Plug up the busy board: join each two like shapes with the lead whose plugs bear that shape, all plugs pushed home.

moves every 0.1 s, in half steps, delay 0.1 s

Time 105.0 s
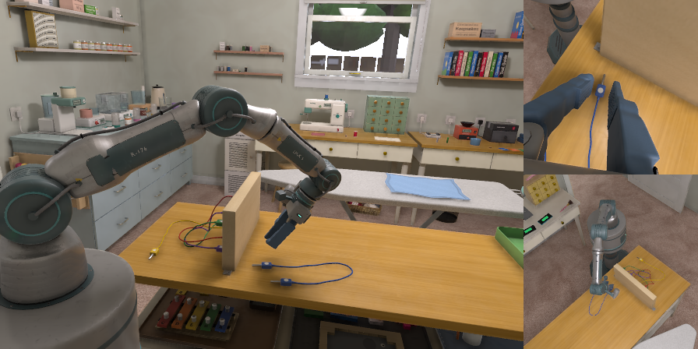C517 R511627489442582499498500600029e478524450

R498508498
hold
hold
hold
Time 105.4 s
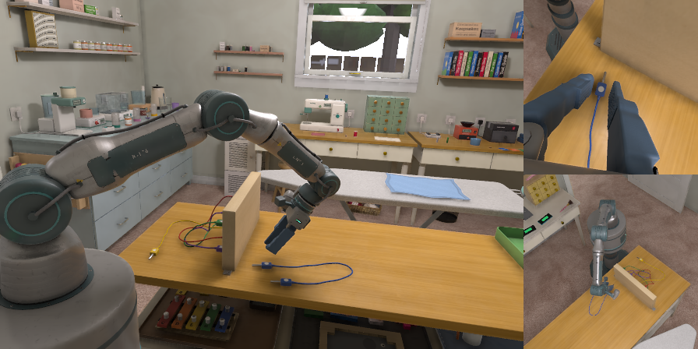C517 R511630489443582499498500600029e478525450

R498514496
R496530496
R496546496
R496550498
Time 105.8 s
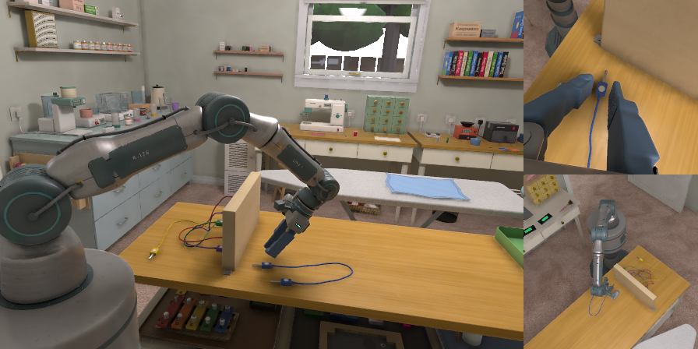C517 R511635489443582499498500600029e479528451

R496546498
R498534496
R498518494
R498510492
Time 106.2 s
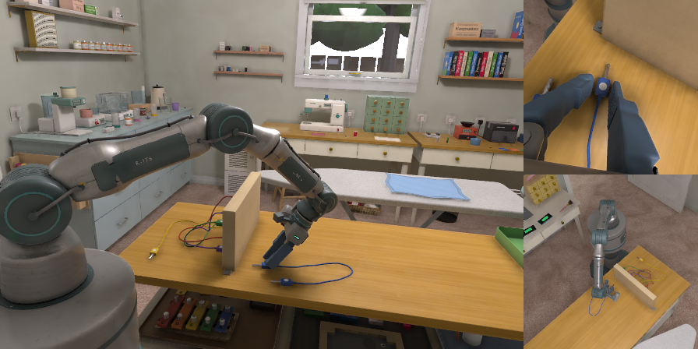C517 R511643488442582499498500600029e481533451

R498502492
hold
hold
hold
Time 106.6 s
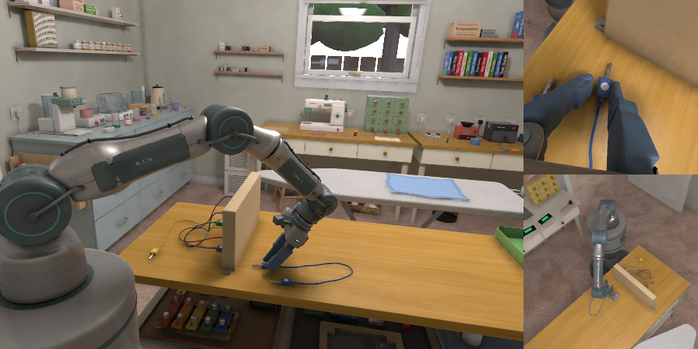C517 R511644487443582499498500600029e481533451

R500498498500500500471
hold
hold
hold
hold
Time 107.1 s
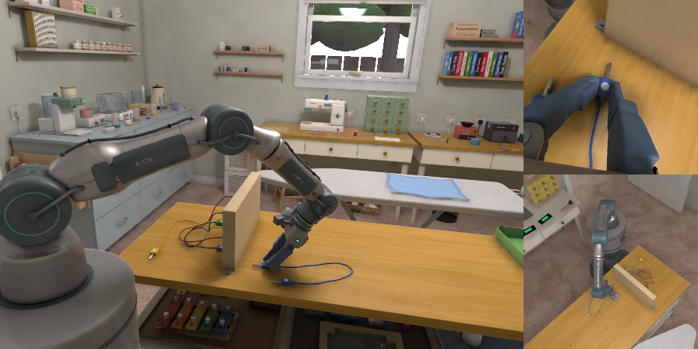C517 R511644487442582499498500600020e481533451

hold
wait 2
R498478496502500498500
R498454496
R498422494504500494500
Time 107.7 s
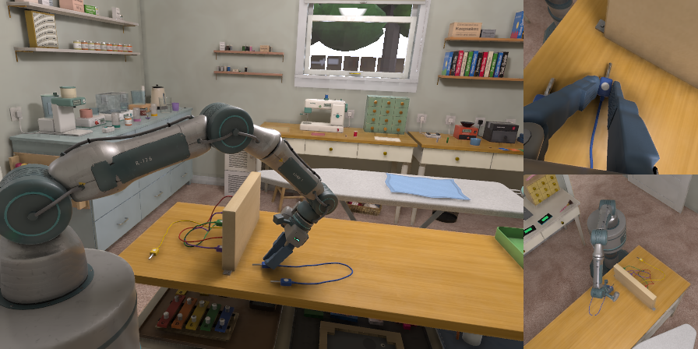C517 R511640487443582500498499600019e480530450

R498402494504500494500
R498384490504502492500
R496376488504502490500
R496370484506502488500
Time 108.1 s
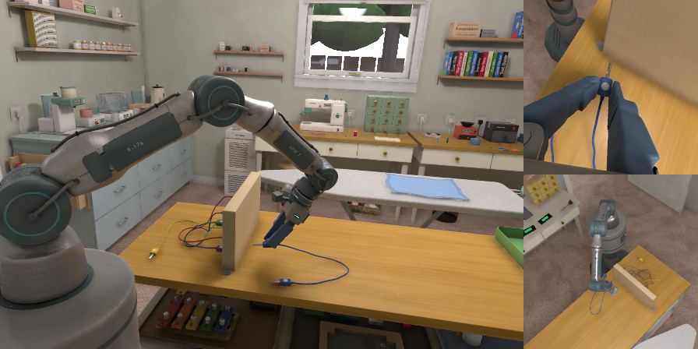C517 R511619486448586503499496600019e473512446

R497368480506502488500
R497370476508504486500
R495372474509504482500
R495374472509504478500
